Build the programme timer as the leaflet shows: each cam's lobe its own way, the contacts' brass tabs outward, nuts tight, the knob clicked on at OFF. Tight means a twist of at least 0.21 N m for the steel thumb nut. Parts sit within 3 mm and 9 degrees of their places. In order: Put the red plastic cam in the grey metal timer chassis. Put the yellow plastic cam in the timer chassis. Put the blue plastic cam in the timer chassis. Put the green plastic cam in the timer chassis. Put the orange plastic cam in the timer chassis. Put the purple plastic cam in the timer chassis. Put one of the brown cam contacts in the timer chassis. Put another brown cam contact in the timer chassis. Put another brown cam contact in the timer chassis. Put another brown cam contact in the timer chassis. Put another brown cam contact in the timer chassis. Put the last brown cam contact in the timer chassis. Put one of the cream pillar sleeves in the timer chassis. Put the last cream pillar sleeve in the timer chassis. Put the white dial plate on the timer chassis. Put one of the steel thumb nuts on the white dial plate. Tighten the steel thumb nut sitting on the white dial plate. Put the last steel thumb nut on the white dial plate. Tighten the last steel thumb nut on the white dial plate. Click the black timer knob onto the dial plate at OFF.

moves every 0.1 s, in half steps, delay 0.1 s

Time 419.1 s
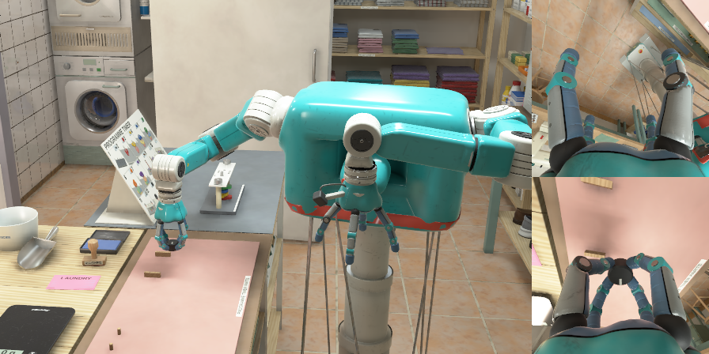C521 R435699656500600500573500431026t500480622i520500621m500520622r480500622e466648721 L541641539500600500404500529126t500573623i573500623m500427623r427500623e612598535

R518484623500564500500e622480542
R519482622500564500500e624496522
R521482623501562498500e621514501
R522482624501560498500e605514488
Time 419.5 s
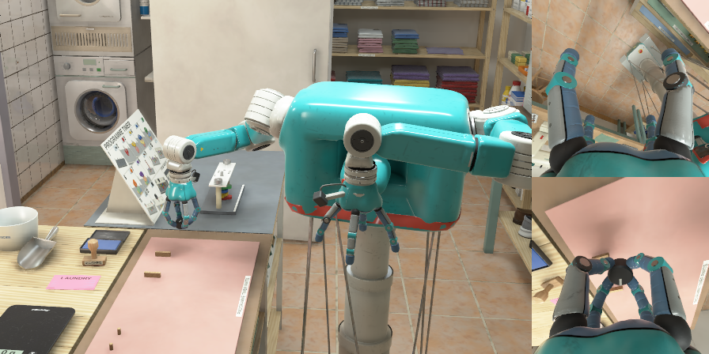C521 R439695683499600500532500405026t500480622i520500621m500520622r480500622e494647730 L541641539500600500404500529126t500573623i573500623m500427623r427500623e612598535

R522482624500560500500e588506486
R525482624502558501500e571510482
R527482623501556498500e556500487
R525482624501556498500
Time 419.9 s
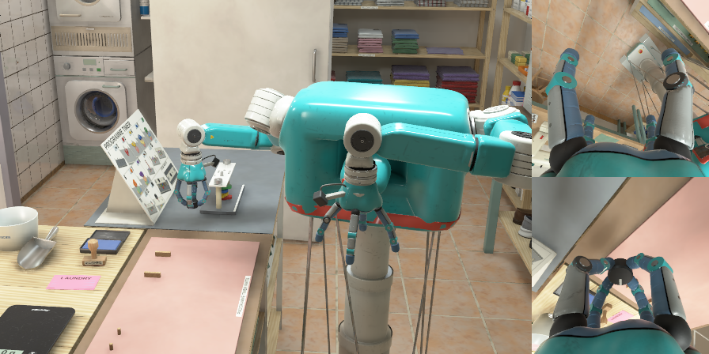C521 R444691710499600500488500401026t500480622i520500621m500520622r480500622e514649727 L541641539500600500404500529126t500573623i573500623m500427623r427500623e612598535

R524480626503554500500e527486499
R524480623502550501500e517490502
R524480623500546500500e505490504
R524478626501544498500e490496505
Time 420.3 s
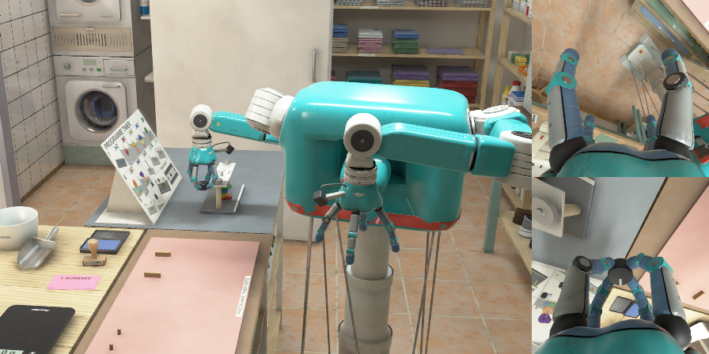C521 R450688737500600500449500414026t500480622i520500621m500520622r480500622e521646727 L541641539500600500404500529126t500573623i573500623m500427623r427500623e612598535

R522480624501542498500e482488511
R522482622502536501500e480474520
R520480609503524500500e476474519
R518484589501510498500e470482517
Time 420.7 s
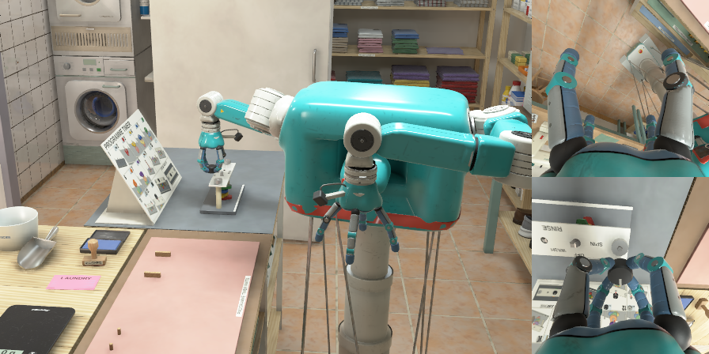C521 R455684764499600500425499434026t500480622i520500621m500520622r480500622e518643730 L541641539500600500404500529126t500573623i573500623m500427623r427500623e612598535

R512492566e474488512
R506498542503500500500e481494507
R502500523
R501502508t500517491i476500487
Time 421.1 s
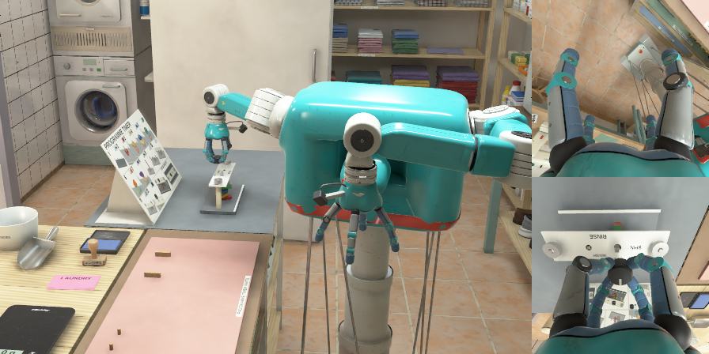C521 R458682779500600500422500437026t500480622i520500621m500520622r480500622e512640732 L541641539500600500404500529126t500573623i573500623m500427623r427500623e612598535

hold
hold
hold
R501498498
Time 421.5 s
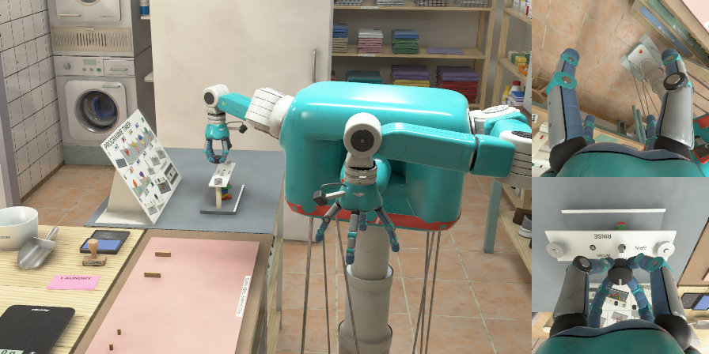C521 R458683780500600500422500437026t500480622i520500621m500520622r480500622e512640732 L541641539500600500404500529126t500573623i573500623m500427623r427500623e612598535

hold
hold
hold
hold
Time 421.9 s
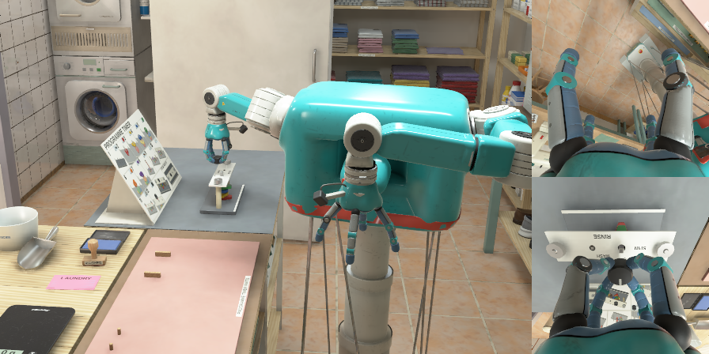C521 R458683780500600501422500437026t500480622i520500621m500520622r480500622e512640732 L541641539500600500404500529126t500573623i573500623m500427623r427500623e612598535

hold
hold
hold
R508512497500502500500
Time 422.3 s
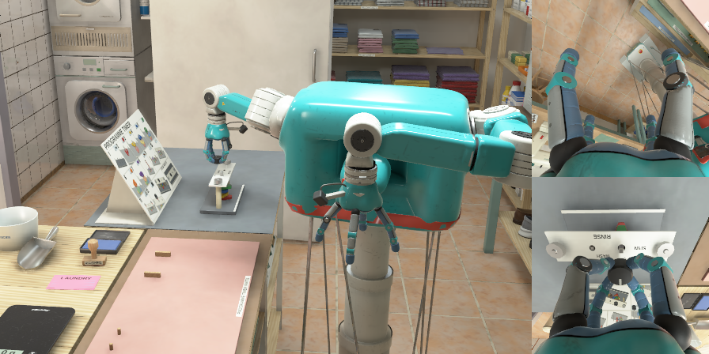C521 R458683780500600501422500437026t500480622i520500621m500520622r480500622e512640732 L541641539500600500404500529126t500573623i573500623m500427623r427500623e612598535

R515526495
R517528496500502500500
R511522499
R506516500
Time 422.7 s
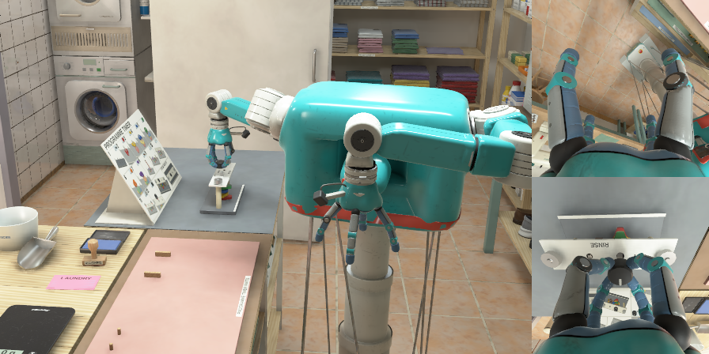C521 R461688779500600501421500438026t500480622i520500621m500520622r480500622e514642731 L541641539500600500404500529126t500573623i573500623m500427623r427500623e612598535

R501510498
R500508500
R500508500
R500514500
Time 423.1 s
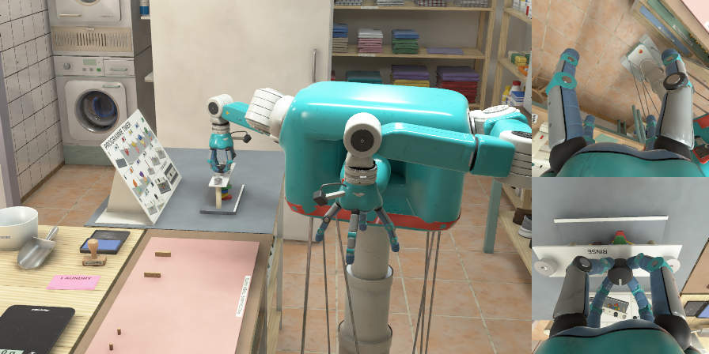C521 R462691779500600501421500438026t500480622i520500621m500520622r480500622e515644730 L541641539500600500404500529126t500573623i573500623m500427623r427500623e612598535

R500520500i476499487m499475486
R500514500
Rm499475486r526499485
Ri477499487m499475485r526499484
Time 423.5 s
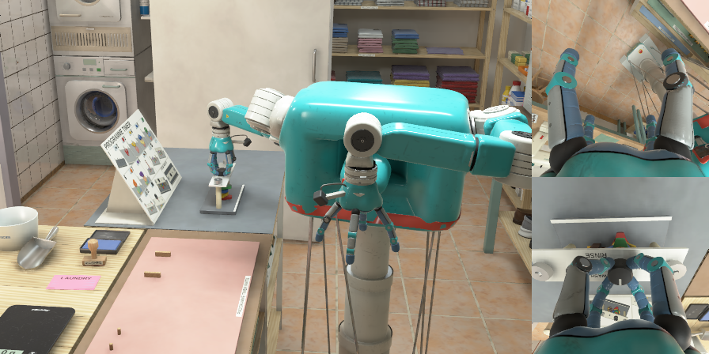C521 R461694779500600501421500438026t500480622i520500621m500520622r480500622e514645729 L541641539500600500404500529126t500573623i573500623m500427623r427500623e612598535

Rm499475486
Rm499475486r526499485
R500498497i476499487m499475485r526499484
R500494497i476499487m499474485r527499484
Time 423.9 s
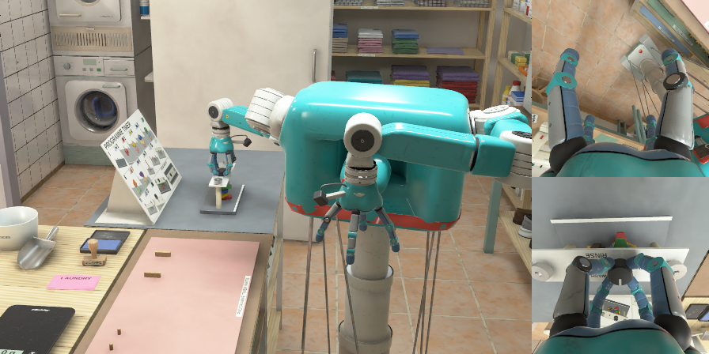C521 R461694779500600501421500438026t500480622i520500621m500520622r480500622e514645729 L541641539500600500404500529126t500573623i573500623m500427623r427500623e612598535

R500492497i477499487m499475485r527499484
Rt500518490i477499487m499475485r527499484
R500490497i477499487m499475485r527499484
Ri477499487m499475485r526499484
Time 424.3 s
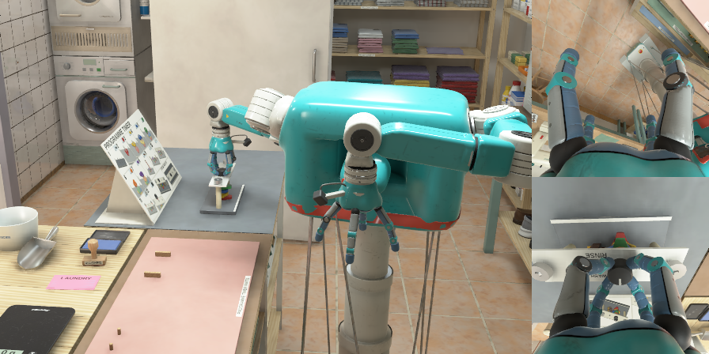C521 R461694779500600501421500439026t500480622i520500621m500520622r479500622e514645729 L541641539500600500404500529126t500573623i573500623m500427623r427500623e612598535

Ri477499487m498475485r526499484
Ri477499487m498475485r526499484
Ri477499488m498475486r527499484
R500492497i477499488m498475486r527499484
R500494497t500514493i482499491m499480490r521499489
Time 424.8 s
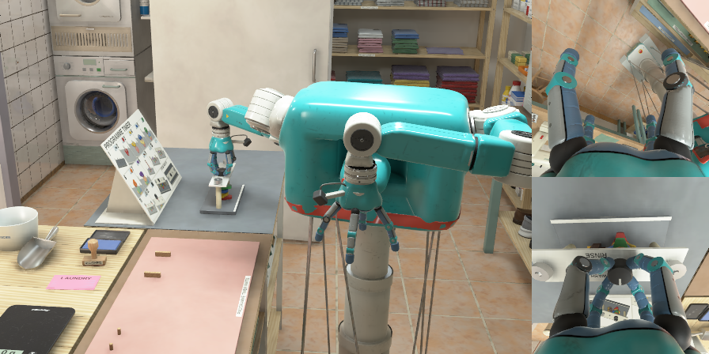C521 R461694779500600501421500439026t500480622i520500622m500520622r479500622e514645730 L541641539500600500404500529126t500573623i573500623m500427623r427500623e612598535

Rt500505498i494500497m500493497r508500497
R500496497t500499500i501500500m500501500r499500500
Rt500498500i502500500m500502500r498500500
Rt500497500i503500500m500503500r497500500
Rt500496500i504500500m500504500r497500500
R500496500t500493500i507500500m500507500r494500500
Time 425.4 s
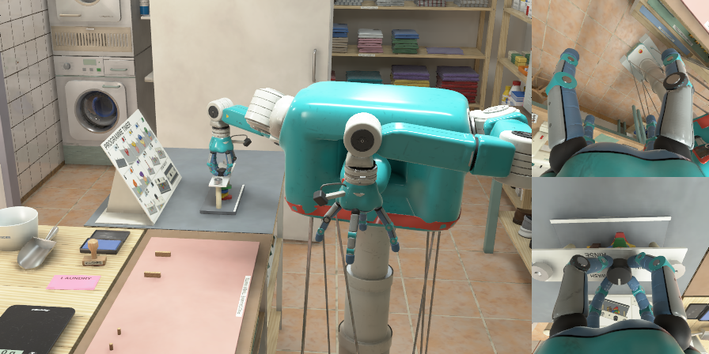C521 R461694779500600501421500438033t500476622i522500622m500523622r476500623e514645729 L541641539500600500404500529126t500573623i573500623m500427623r427500623e612598535

Ri507500501r494500500
Rm500505500
Rt500498501m500503501
R500494500i502500501
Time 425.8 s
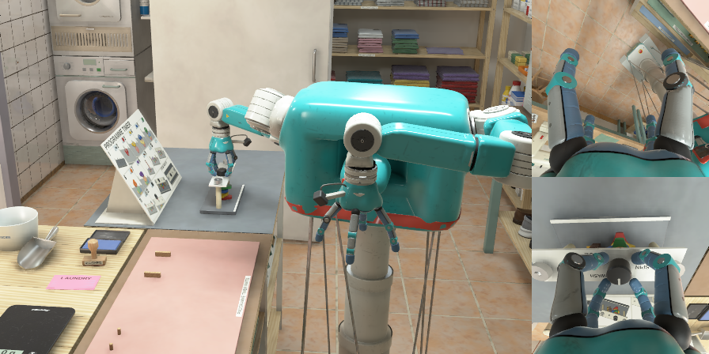C521 R461694779500600501421500438046t500470622i529500622m500529622r470500623e514645730 L541641539500600500404500529126t500573623i573500623m500427623r427500623e612598535

R500474500
R501450498t500495500i505500500m500505500r495500500
R505426485t500487500i513500500m500513500r487500501e513482506
R509412471t500485500i516500500m500515500r485500501e518490500
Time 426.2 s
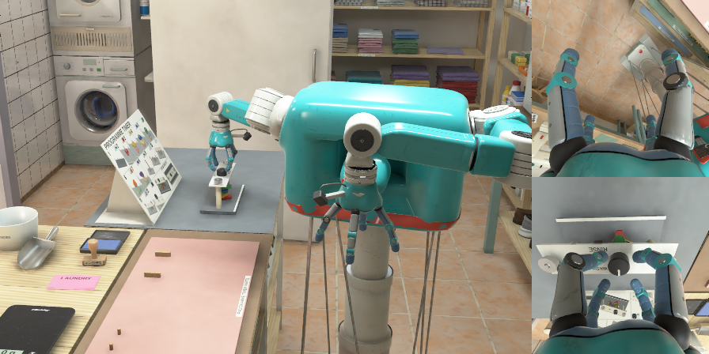C521 R461689779500600501421500438049t500469623i531500623m500531623r469500623e515642730 L541641539500600500404500529126t500573623i573500623m500427623r427500623e612598535

R516420448m500512500r488500500e528498492
R520438430i507500500e536504486
R519458438e531508485
R513472454
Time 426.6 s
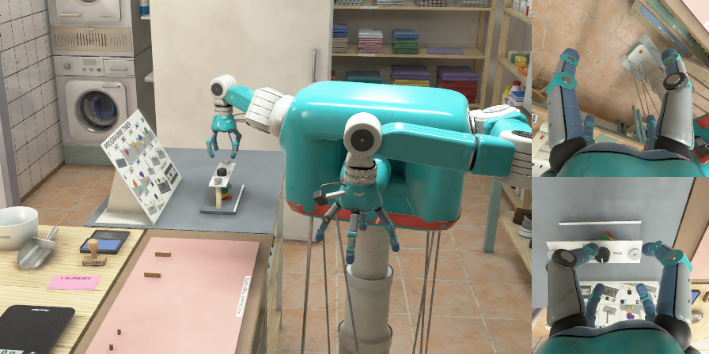C521 R465672767500600501421501438078t500454623i546500623m500546623r454500623e521642729 L541641539500600500404500529126t500573623i573500623m500427623r427500623e612598535

R507486477
hold
R500496500
hold
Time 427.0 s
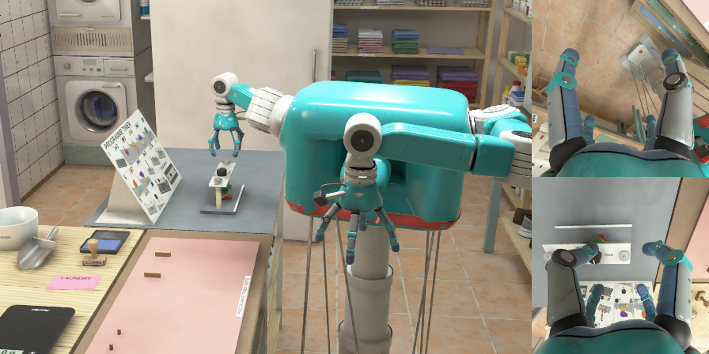C521 R466669762500600501421500438079t500454623i546500623m500546623r453500623e524642727 L541641539500600500404500529126t500573623i573500623m500427623r427500623e612598535

hold
hold
hold
hold
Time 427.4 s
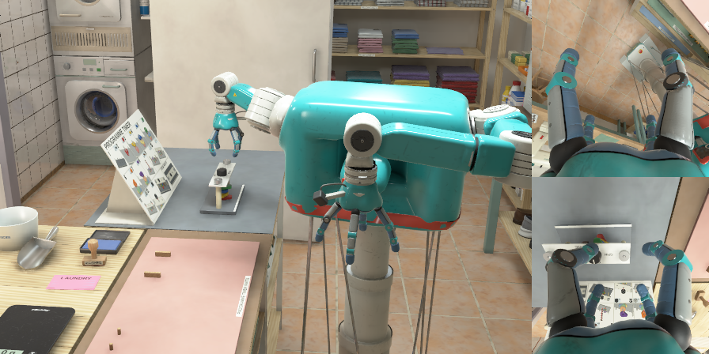C521 R466669762500600501421500438079t500454623i546500623m500546623r453500623e524642727 L541641539500600500404500529126t500573623i573500623m500427623r427500623e612598535

hold
hold
hold
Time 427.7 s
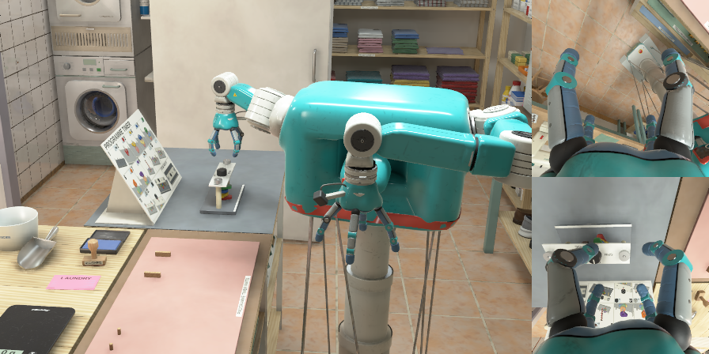C521 R466669762500600501421500438079t500454623i546500623m500546623r453500623e524642728 L541641539500600500404500529126t500573623i573500623m500427623r427500623e612598535

hold
R500498500
done
